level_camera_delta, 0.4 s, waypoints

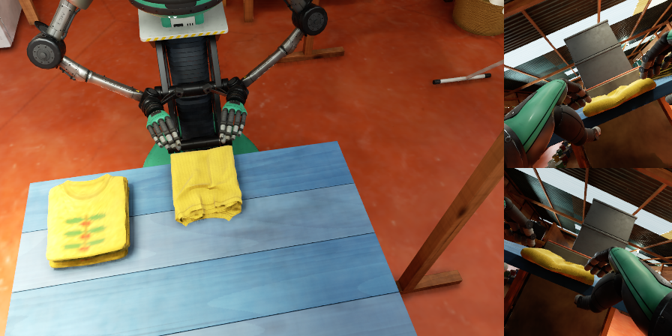R -223 976 848, 47 49 -73, 8 -85 -52, 50, tips 15 14 125, 21 79 126, 4 80 126, -12 80 122, -28 82 109. L -80 975 877, -17 50 -85, -9 85 51, 49, tips 15 -15 124, 21 -79 125, 4 -79 126, -13 -79 122, -28 -82 110. Base. Camera 988, 1 79 61, 100 -1 0

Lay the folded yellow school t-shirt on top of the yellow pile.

R501504500498499500499t500500500i500499500m500501499r500500500 L497503499498500500501t500500500i500500500m500500500r500501500l500500500 B500500500
